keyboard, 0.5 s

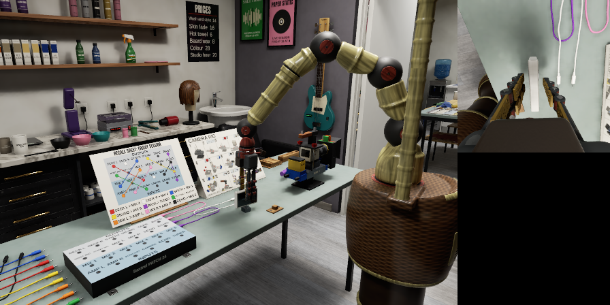R 68 546 1316, -1 100 1, -56 -1 83, 42. Base. Camera 629, 0 27 96, 100 1 0

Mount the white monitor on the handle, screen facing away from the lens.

> f1 x34
